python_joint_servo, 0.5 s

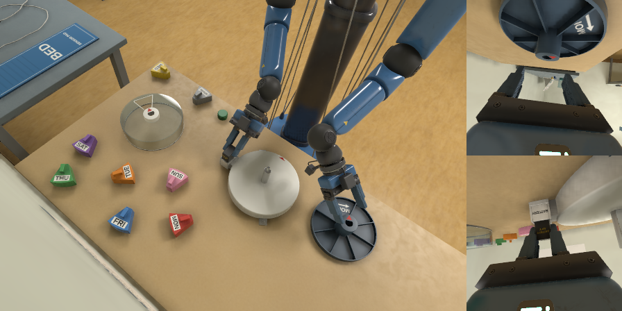R joints -11 -18 94 -43 -35 57, 462 -230 859, 74 -26 -62, 32 95 0, 26. L joints -30 12 67 -56 -76 94, 559 149 901, 52 64 -57, -78 63 0, 76. Torso joints 806. Base. Camera 966 -111 1677, -51 -11 -85, -32 95 7
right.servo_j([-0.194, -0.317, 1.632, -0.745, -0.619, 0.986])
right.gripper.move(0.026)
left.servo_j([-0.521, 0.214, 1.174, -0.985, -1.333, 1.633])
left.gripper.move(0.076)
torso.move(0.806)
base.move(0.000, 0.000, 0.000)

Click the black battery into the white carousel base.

right.servo_j([-0.192, -0.316, 1.631, -0.744, -0.618, 0.984])
right.gripper.move(0.040)
left.servo_j([-0.483, 0.273, 0.958, -1.030, -1.218, 1.751])
